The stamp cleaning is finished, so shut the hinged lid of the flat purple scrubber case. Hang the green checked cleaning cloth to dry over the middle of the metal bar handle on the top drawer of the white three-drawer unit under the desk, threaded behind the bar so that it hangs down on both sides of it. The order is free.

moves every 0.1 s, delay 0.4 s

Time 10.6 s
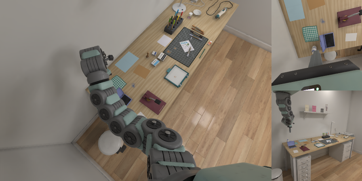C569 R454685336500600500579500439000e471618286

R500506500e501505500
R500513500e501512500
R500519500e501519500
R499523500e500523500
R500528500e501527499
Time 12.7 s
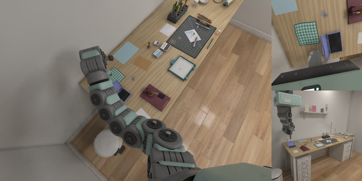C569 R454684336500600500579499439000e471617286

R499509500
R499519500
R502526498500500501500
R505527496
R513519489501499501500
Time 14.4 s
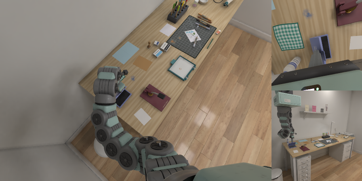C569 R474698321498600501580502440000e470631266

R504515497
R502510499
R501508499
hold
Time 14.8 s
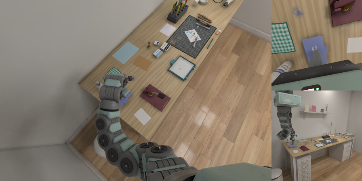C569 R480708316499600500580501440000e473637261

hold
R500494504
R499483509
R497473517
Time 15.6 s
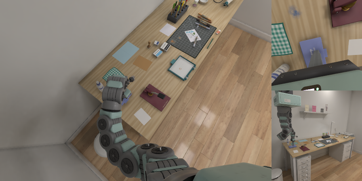C569 R481709316499600501580501440000e474638262

R494501543500517500540
R494502547501517501500
R494502546501517501500
R495502542501516501500
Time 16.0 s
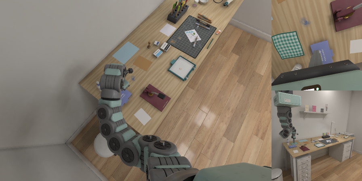C569 R479700329500600500573500432001e475631274

R495502538501515502500
R497502530500512502500
R498501522501508502500
R497500512501505502500
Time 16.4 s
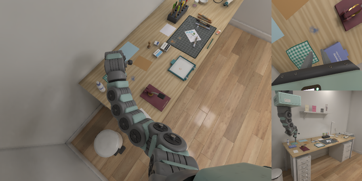C569 R477701348501600500554499416037e486628294

hold
hold
hold
R499511500
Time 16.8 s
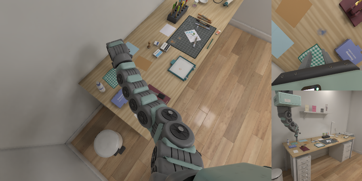C569 R476702361501600500539500408041e496621310

R497523500500501500500
R497530500500502500500
R497531500
R498526500501501500500
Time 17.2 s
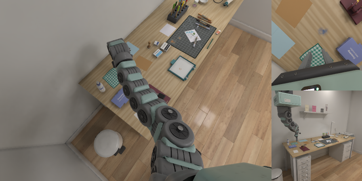C569 R475702362499600500537500407041e496621311

R499518499
R499509500
hold
R500503498500500500490
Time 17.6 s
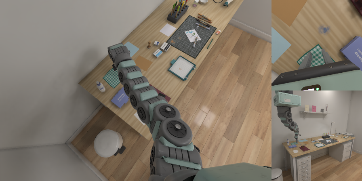C569 R474713362500600500535500406041e497624314

R500504499500500500490
R500504499500500500490
hold
R501503498500500500490
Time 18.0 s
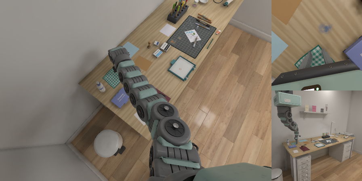C569 R474718362500600500535500406041e496625314

R501503498500500500490e502500500
R501504498500500500490
R501503499500500500490
R501503498500500500491
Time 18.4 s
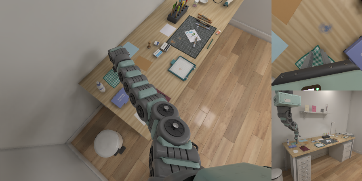C569 R473718362500600500535500406028e496625315

R501503499500500500494
hold
hold
R500504498500500500495
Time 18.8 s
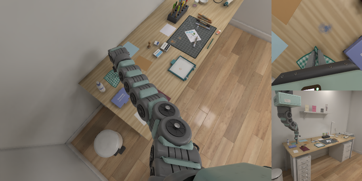C569 R474717362500600500535500406008e497624315

hold
hold
hold
hold
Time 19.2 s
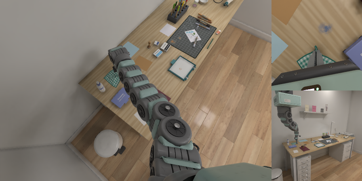C569 R474717362500600500534501406003e497625315

hold
R500494497501499500500
R499484496503498500500
R499475496505497499500
R499468498507496499500e485500470
R500468498510495498500e481495466
R502469499512494498500
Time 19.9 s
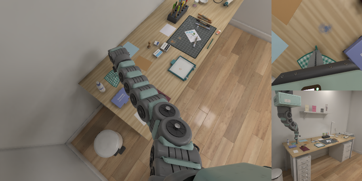C569 R474716362500600501535501406002e497625313

R502468498514494498500
R505467497516493498500
R507467496517493497500
R508468497517493497500
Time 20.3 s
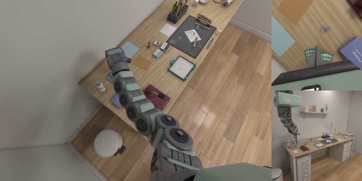C569 R473704360500599512541511409002e491627299

R507469496516493497500
R508471496516493496500e484515463
R507473494517492497500e491522465
R507471495518492497500e496517466
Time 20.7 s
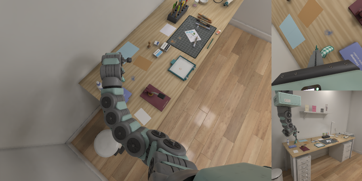C569 R474690359498594534550530419002e477624279

R508477494517493497500e502518467
R508481494517493498500e508522468
R508484494517492498500e512523468
R507485494517492498500e514521467
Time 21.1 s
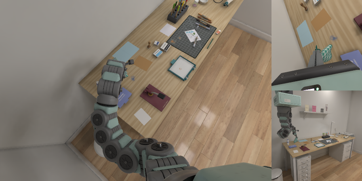C569 R477677357495584555559546434002e471628264

R507488492517492498500e516520467
R510488492518493498500
R510491491518492498500
R510491491518492499500
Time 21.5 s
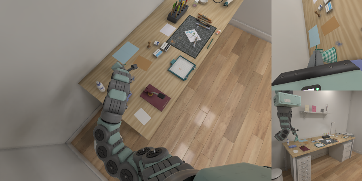C569 R481669354490568572567558454002e474636251

R511491491517492499500
R511492490517492499500
R511492490517492499500
R510493489517492499500
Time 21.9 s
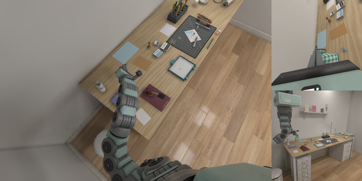C569 R484664351483549585573565478002e482646238

R509493490517492499500
R508495490515492499500e553527485
R506497491512494499500e550519489
R506497494509496500500
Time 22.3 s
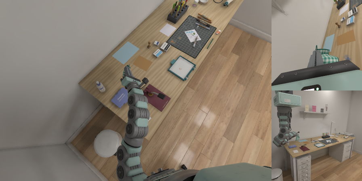C569 R489661347473527592575566502002e497659228

R504498497506497500500
hold
R499500500
hold
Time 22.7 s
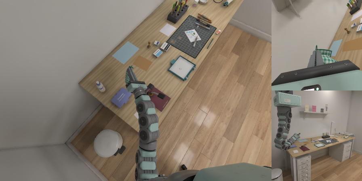C569 R493658343464508593575561524002e519670221

hold
hold
hold
hold
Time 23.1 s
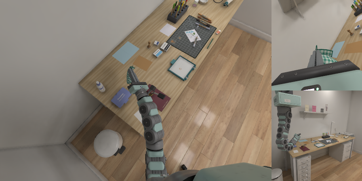C569 R494658342462503592575560529002e528671221

hold
hold
hold
hold
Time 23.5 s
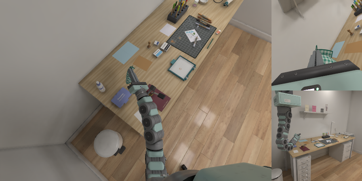C569 R494658342461503592575560529002e527671221

hold
hold
hold
hold
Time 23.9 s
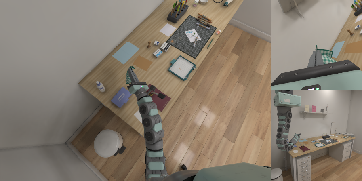C569 R494658342461503592575560529002e527671221

hold
hold
hold
hold
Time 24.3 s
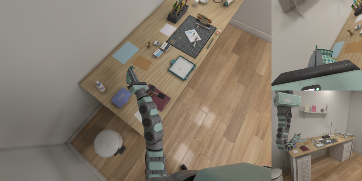C569 R494658342461503592575560529002e527671221

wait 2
B499498500
B496494500
B494490500
B492486500
B490482500
B488479500
B486475500
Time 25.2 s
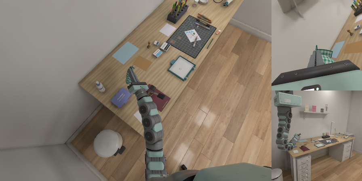C569 R494658342462503592575560529002e527671221

B484472500
B483469499
B481466499
B479462500
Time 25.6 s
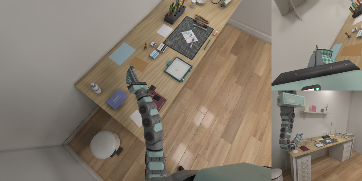C569 R494658342462503592575560529002e527671221

B477459500
B475457500
B473454500
B472452500
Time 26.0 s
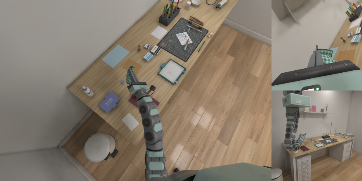C569 R494658342462503592575560529002e527671221

B471449499
B470447499
B469445500
B468443500
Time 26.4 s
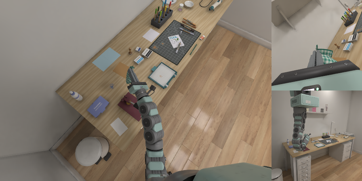C569 R494658342462503592575560529002e527671221

B467441499
B466440499
B465439500
B465438500
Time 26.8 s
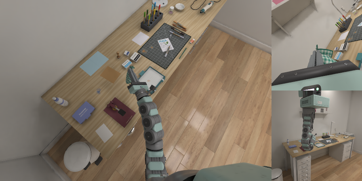C569 R494658342462503592575560529002e527671221

B464437500
B464437499
B464437499
B464437500
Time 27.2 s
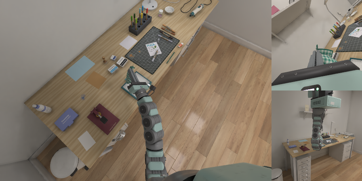C569 R494658342462503592575560529002e527671221

B464436500
B464436499
B464437499
B465439500
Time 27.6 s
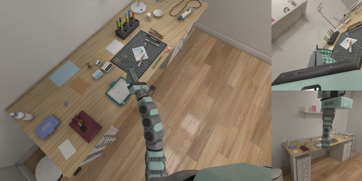C569 R494658342462503592575560529002e527671221

B466440500
B466440499
B467441499
B468443500
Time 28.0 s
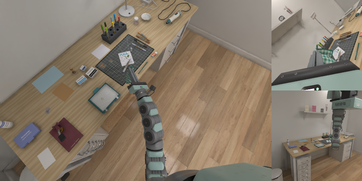C569 R494658342461503592575560529002e527671221

B469446500
B470448500
B471450500
B473452499
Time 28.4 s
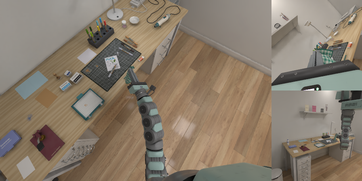C569 R494658342461503592575560529002e527671221

B474454499
B476457500
B477460500
B479463500
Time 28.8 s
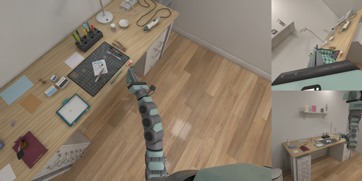C569 R494658342462503592575560529002e527671221

B481466500
B483470500
B484473500
B486476499
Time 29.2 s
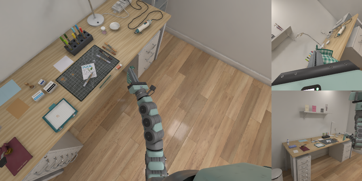C569 R494658342461503592575560529002e527671221

B489480499
B491484500
B493487500
B495490500
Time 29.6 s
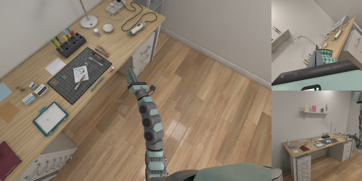C569 R494658342461503592575560529002e527671221

B497494500
hold
hold
hold
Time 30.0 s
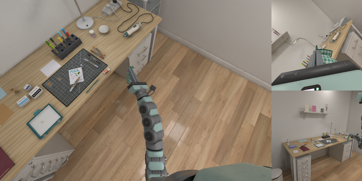C569 R494658342461503592575560529002e527671221

hold
hold
hold
hold
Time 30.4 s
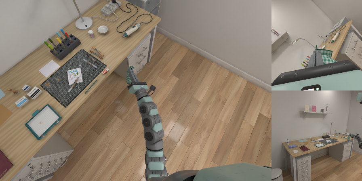C569 R494658342461503592575560529002e527671221

hold
hold
hold
hold
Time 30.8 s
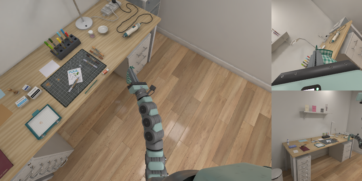C569 R494658342461503592575560529002e527671221

hold
hold
hold
hold
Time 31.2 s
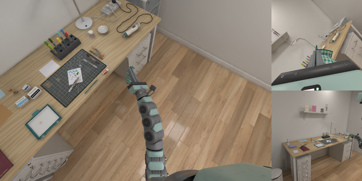C569 R494658342461503592575560529002e527671221

hold
B501497500
B502492500
B503485500
B505477500
B507470500
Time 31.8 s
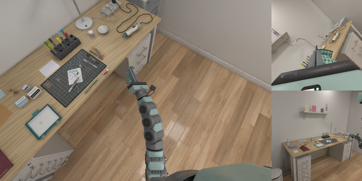C569 R494658342461503592575560529002e527671221

B508464500
B509458500
B510453500
B512448500
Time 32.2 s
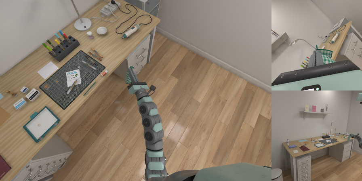C569 R494658342462503592575560529002e527671221

B513444500
B513440500
B514437500
B515435501
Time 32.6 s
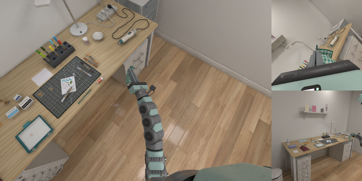C569 R494658342462503592575560529002e527671221

B515433501
B515432500
B515432500
B515433500
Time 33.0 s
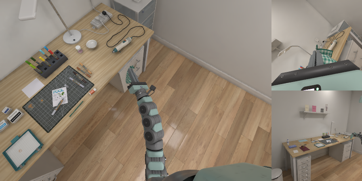C569 R494658342462503592575560529002e527671221

B514434500
B514436500
B514438500
B513442500
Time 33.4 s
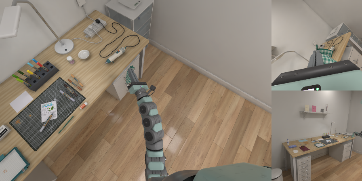C569 R494658342461503592575560529002e527671221

B512446500
B511451500
B510456500
B508461500
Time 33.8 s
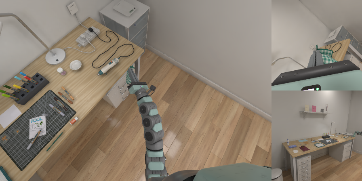C569 R494658342461503592575560529002e527671221

B507467500
B506474500
B504481500
B503488500
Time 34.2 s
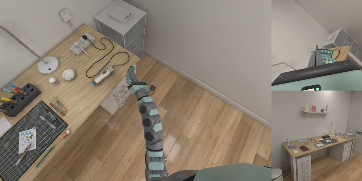C569 R494658342461503592575560529002e527671221

B501495500
hold
hold
hold
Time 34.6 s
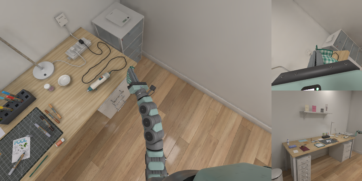C569 R494658342461503592575560529002e527671221

hold
hold
hold
hold
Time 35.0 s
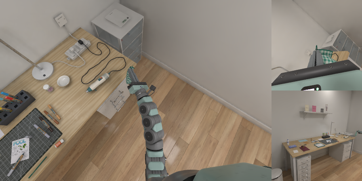C569 R494658342461503592575560529002e527671221

hold
hold
hold
hold
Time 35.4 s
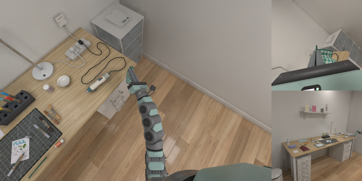C569 R494658342461503592575560529002e527671221

hold
R500501500
R500504500e500504500
R500509500e499510500
R500515500e500516500
R500519500e501520500
